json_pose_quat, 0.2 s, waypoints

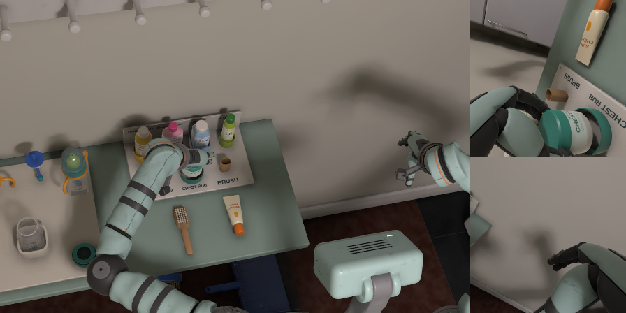R 464 -134 361, 0 0 -100, 100 0 0, 81, tips 13 -10 103, 18 89 104, 3 90 105. L 596 317 72, 41 10 -91, -22 97 0, 47, tips 13 -9 105, 18 -69 105, 4 -69 105. Base. Camera -267 387 1682, 48 -10 -87, 0 -99 11
{"right": {"position": [0.464, -0.134, 0.361], "rotation": [0.000, -0.707, -0.707, 0.000], "gripper": 0.081, "thumb": [0.013, -0.010, 0.103], "index": [0.018, 0.089, 0.104], "middle": [0.003, 0.090, 0.105]}, "left": {"position": [0.596, 0.317, 0.072], "rotation": [0.214, -0.110, 0.970, 0.027], "gripper": 0.047, "thumb": [0.013, -0.009, 0.105], "index": [0.018, -0.069, 0.105], "middle": [0.004, -0.069, 0.105]}, "base": [0.000, 0.000, 0.000]}

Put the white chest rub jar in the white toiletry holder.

{"left": {"position": [0.596, 0.317, 0.060], "rotation": [0.209, -0.110, 0.971, 0.029], "gripper": 0.032, "thumb": [0.014, -0.032, 0.100], "index": [0.018, -0.055, 0.103], "middle": [0.004, -0.059, 0.103]}}
